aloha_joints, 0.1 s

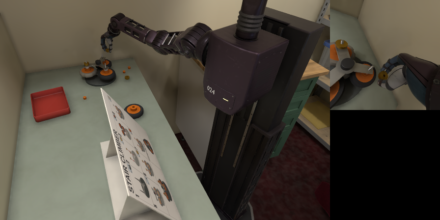R joints -29 58 74 57 37 -67 10, 130 -776 131, 1 0 -100, 25 -97 0, 20, tips 12 23 104, 20 55 105, 5 56 105, -8 36 47, -18 35 43. Torso joints 707. Base. Camera 629 372 746, -47 -60 -65, -80 61 2
[-0.506, 1.006, 1.298, 0.999, 0.654, -1.170, 0.173, 0.24, 0.012, 0.023, 0.104, 0.020, 0.055, 0.105, 0.005, 0.056, 0.105, -0.008, 0.036, 0.047, -0.018, 0.035, 0.043, 0.707, 0.000, 0.000, 0.000]

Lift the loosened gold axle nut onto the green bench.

[-0.495, 0.916, 1.281, 0.988, 0.535, -1.102, 0.312, 0.06, 0.012, 0.029, 0.103, 0.020, 0.054, 0.105, 0.005, 0.052, 0.104, -0.009, 0.035, 0.047, -0.018, 0.035, 0.043, 0.707, 0.000, 0.000, 0.000]
